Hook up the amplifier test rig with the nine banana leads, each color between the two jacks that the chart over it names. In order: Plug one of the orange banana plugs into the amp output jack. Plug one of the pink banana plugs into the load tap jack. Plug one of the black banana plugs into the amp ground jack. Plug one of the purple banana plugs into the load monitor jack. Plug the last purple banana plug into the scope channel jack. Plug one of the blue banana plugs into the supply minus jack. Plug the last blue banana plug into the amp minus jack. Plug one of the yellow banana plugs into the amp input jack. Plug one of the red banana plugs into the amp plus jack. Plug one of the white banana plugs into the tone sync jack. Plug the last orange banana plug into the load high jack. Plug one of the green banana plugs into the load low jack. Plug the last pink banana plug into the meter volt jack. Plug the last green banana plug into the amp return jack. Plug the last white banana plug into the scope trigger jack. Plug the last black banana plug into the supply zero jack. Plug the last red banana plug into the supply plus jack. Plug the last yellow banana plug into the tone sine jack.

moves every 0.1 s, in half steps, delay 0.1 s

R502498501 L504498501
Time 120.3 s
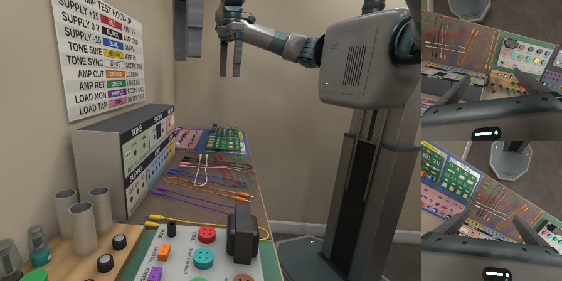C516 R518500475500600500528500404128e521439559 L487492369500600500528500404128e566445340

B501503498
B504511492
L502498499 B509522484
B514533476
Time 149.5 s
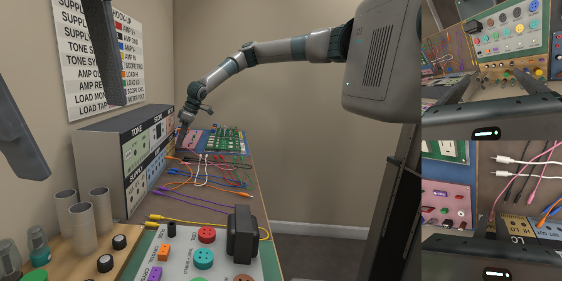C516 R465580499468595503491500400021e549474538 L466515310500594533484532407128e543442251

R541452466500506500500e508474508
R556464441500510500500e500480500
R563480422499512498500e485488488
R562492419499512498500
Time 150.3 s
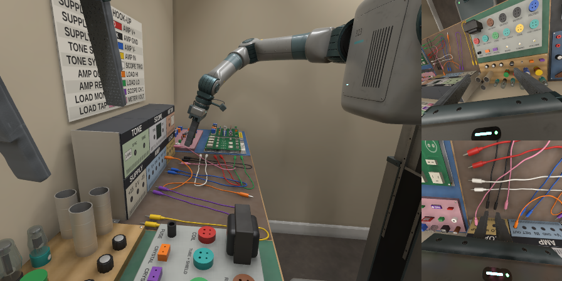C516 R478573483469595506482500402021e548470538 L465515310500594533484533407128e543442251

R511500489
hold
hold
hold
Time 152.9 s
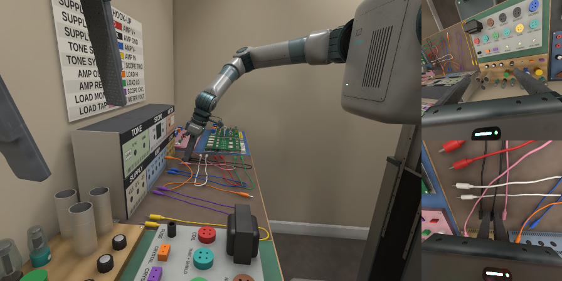C516 R476589480470595507479500402011e542480533 L465515310500594533484532407128e543442251

R513422437500496500500e475456479
R505424408500494500500
R495434389501492498500
R482460377500490500500
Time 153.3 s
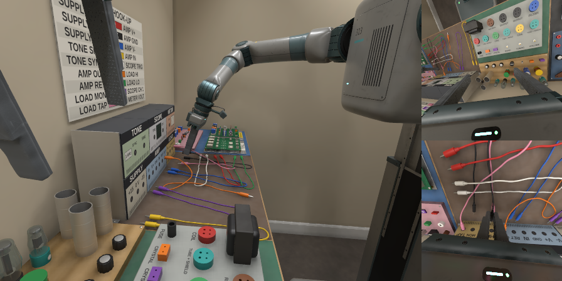C516 R478577470469595506481500402011e540474531 L466515310500594533484532407128e543442251

R473484372500490500500
R465510372498490499500
R461526377498490499500e429526395
R463532392498492501500e441528405
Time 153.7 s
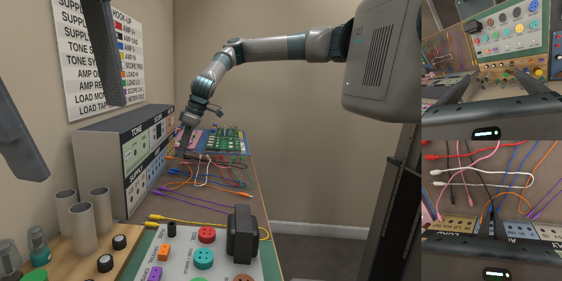C516 R472575450470595504487500401011e529473518 L465515310500594533484532407128e543442251

R466530412499492502500
R473520439
R482512462
R488506482
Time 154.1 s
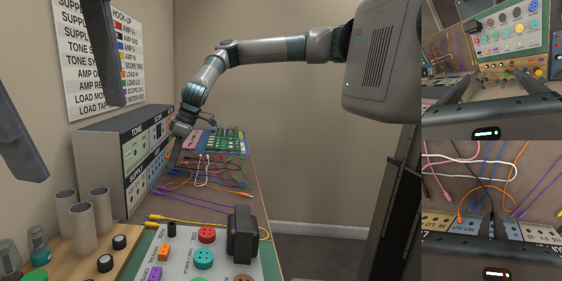C516 R467579436469595503491500400011e520477504 L465515310500594533484533407128e543442251

hold
hold
R500498500
hold
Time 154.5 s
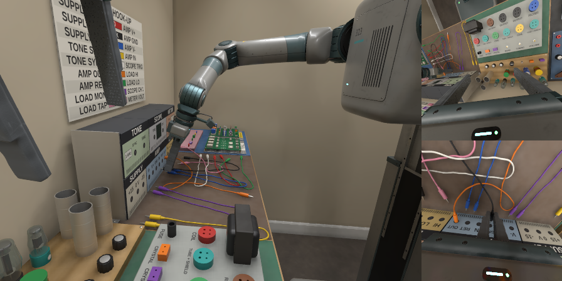C516 R465580434469595503491500400011e519478502 L466515310500594533484532407128e543442251

hold
R499498502499500504500
R495498503500500508500
R489500503
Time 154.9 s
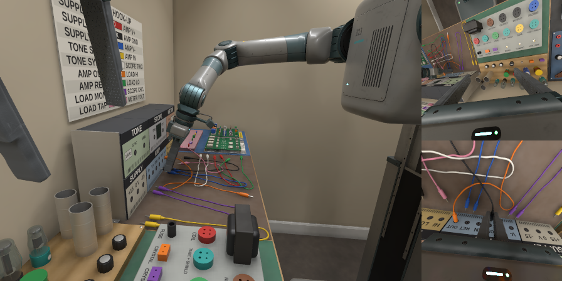C516 R465580434468595503491500400011e519478501 L466515310500594533484533407128e543442251

R482500503
R476498504
R474498503
R472498505
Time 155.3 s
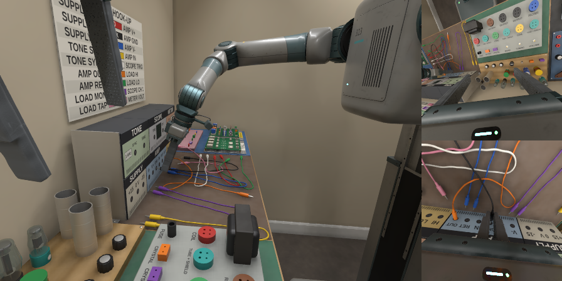C516 R462580434466594503491500400011e518479501 L466515310500594533484533407128e543442251

R470498504
R470498504
R468498504
hold
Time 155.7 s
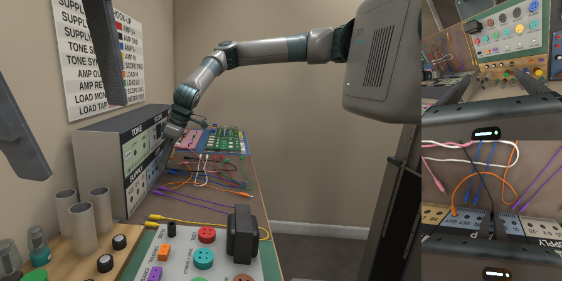C516 R459580435467594503491500400011e518479500 L466515310500594533484533407128e543442251

R479498502
R489498501
R502498501
R504498501
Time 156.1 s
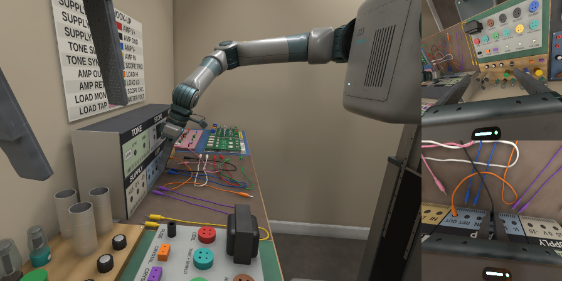C516 R459580435468595503491500400011e518479499 L466515310500594533484533407128e542442252

hold
hold
hold
hold
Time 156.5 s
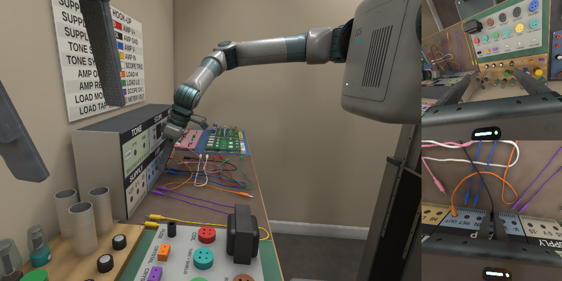C516 R459580435466594503491500400011e518479500 L465515310500594533484533407128e542442251

hold
R502498501499500502510
hold
hold
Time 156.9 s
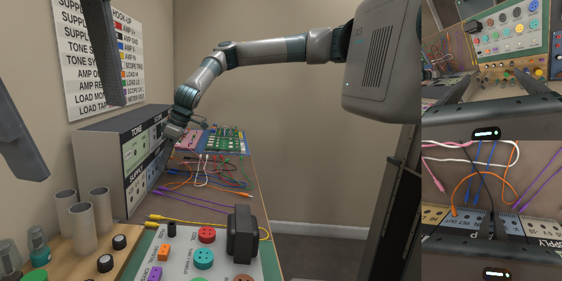C516 R459580435466594503491500400021e518479500 L465515310500594533484533407128e543442251

R504498501
R508488502
R515468500
R521454483500506500500
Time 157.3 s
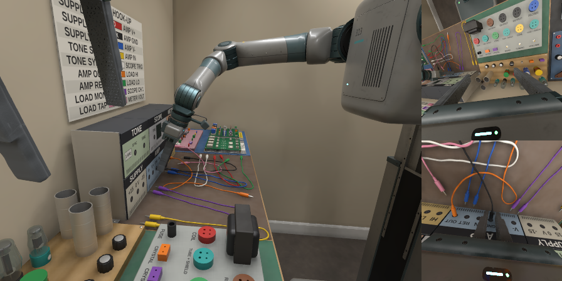C516 R459580434465594503491500400021e518479500 L466515310500594533484533407128e543442251

R525452453501516498500
R528466421499528496500
R525480393499536496500e458502389
R523492388499540496500
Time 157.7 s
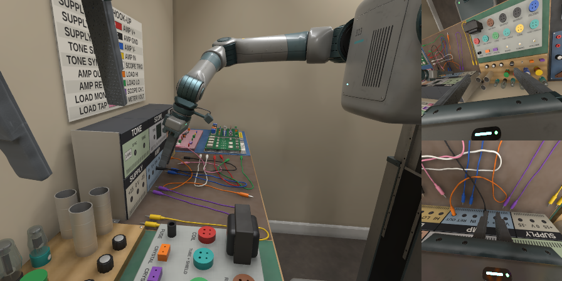C516 R463573427467594506482500402021e516476497 L466515310500594533484532407128e543442251

R520498396499536496500
R517500422499530498500
R512498447499520498500
R509498469498512499500
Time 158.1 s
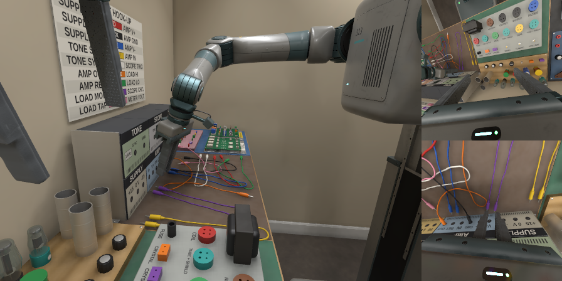C516 R465573410471595512463500407021e510477479 L465515310500594533484533407128e543442251

R506498485
hold
R502498499
hold
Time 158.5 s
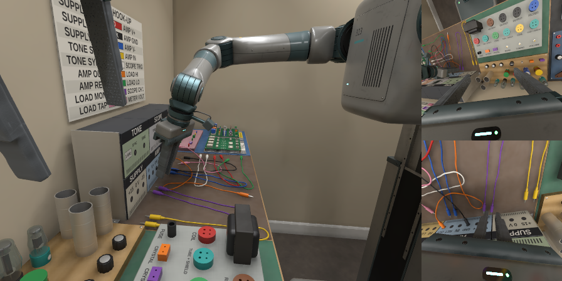C516 R466573407471595513459500409021e509478475 L466515310500594533484532407128e543442251

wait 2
R495518505
R488538507
R483562508500498500500
R483572510
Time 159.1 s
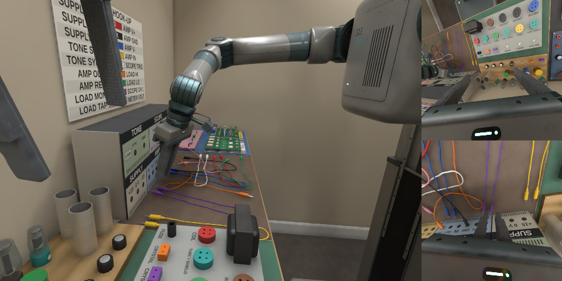C516 R465575407471595512459500409021e509480475 L466515310500594533484533407128e543442251

R487568509
R490554506
R495536505
R497526503
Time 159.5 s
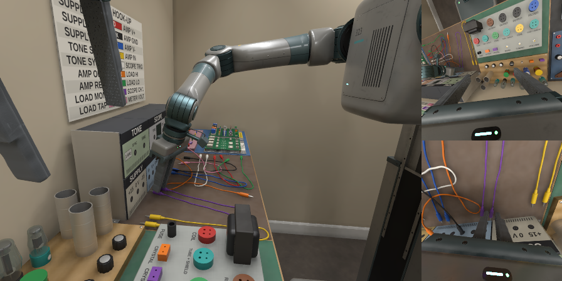C516 R462586409472595512460500408021e510487473 L465515310500594533484533407128e543442251

R499514504
R499508502
hold
hold
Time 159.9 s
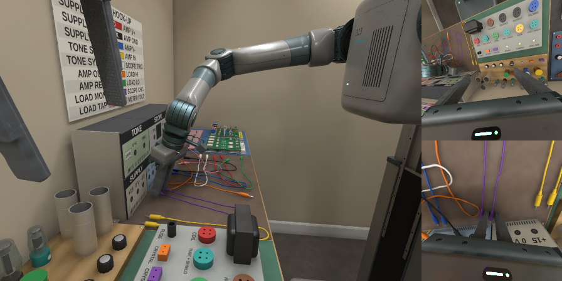C516 R462590409471595512460500408021e510489472 L466515310500594533484533407128e543442251

hold
R501498502500500500479
hold
hold
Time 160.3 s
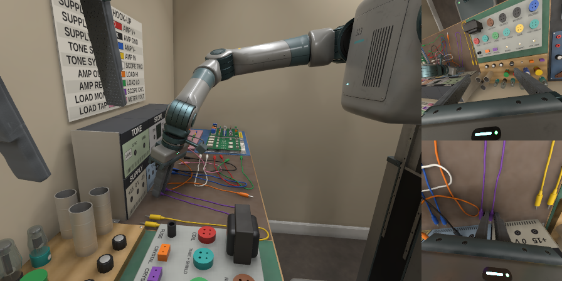C516 R461590409471595512460500408011e510489472 L466515310500594533484533407128e543442251

hold
R504494501
R510478501
R519456505500498500500
R527434530500496500500
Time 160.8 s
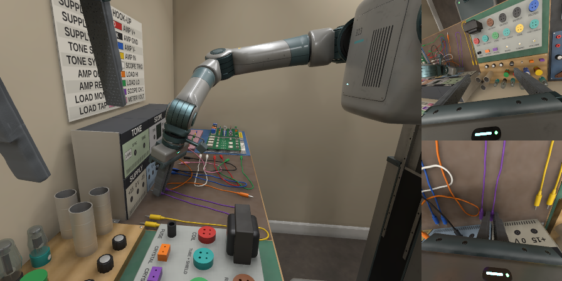C516 R462589409471595512460500408010e510489472 L465515310500594533484533407128e543442251

R532424563500492500500
R532428594500490500500
R529438614500488500500
R523454627501486498500
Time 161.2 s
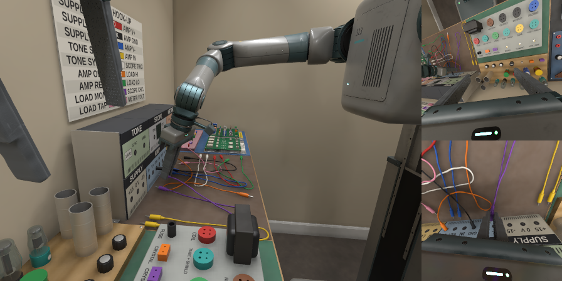C516 R467577418470595511464499407010e512481483 L466515310500594533484533407128e543442251

R519470634501486498500
R516484637501484498500e554472619
R514494639500484500500e561478616
R512496638500484500500
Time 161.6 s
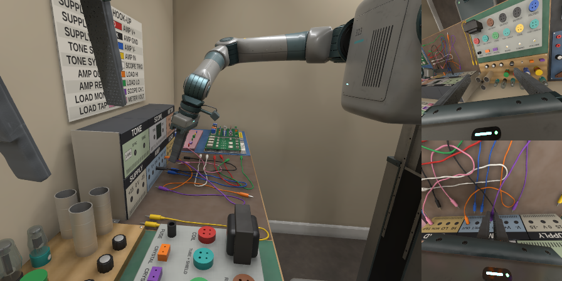C516 R470573439470595508472500404010e519475503 L466515310500594533484533407128e543442251

R512500638500486500500
R510504638500486500500
R505512638500486500500
R502522635502486501500e568500577
